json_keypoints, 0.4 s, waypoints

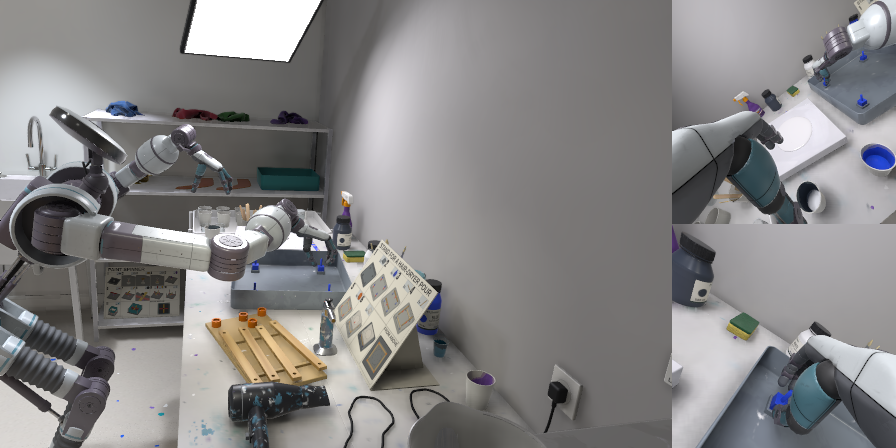R 964 80 853, 19 -5 -98, 97 -12 20, 31, tips 21 32 153, 30 83 155, 6 84 154. L 564 464 1046, 0 0 -100, -99 17 0, 119, tips 21 14 152, 30 -130 154, 6 -130 154. Base. Camera 422 -1787 1560, 29 92 -27, 96 -28 8
{"right": {"points": [940.7, 86.7, 970.2, 939.3, 83.1, 847.6, 988.8, 77.2, 857.8], "thumb": [20.9, 32.1, 152.6], "index": [30.1, 83.0, 154.7], "middle": [6.0, 83.9, 154.4]}, "left": {"points": [564.0, 462.9, 1166.2, 495.8, 475.3, 1046.1, 632.8, 451.8, 1046.3], "thumb": [21.4, 13.5, 151.9], "index": [29.9, -129.6, 153.6], "middle": [5.8, -130.1, 154.5]}, "base": [0.0, 0.0, 0.000]}

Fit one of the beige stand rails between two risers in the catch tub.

{"right": {"points": [907.2, 35.3, 1025.9, 905.5, 31.7, 903.2, 955.6, 25.7, 913.5], "thumb": [20.9, 32.3, 152.6], "index": [30.0, 83.2, 154.7], "middle": [6.0, 84.5, 154.4]}, "left": {"points": [562.9, 462.5, 1166.5, 495.2, 474.9, 1046.1, 632.3, 451.8, 1046.9]}, "base": [0.0, 0.4, 0.000]}
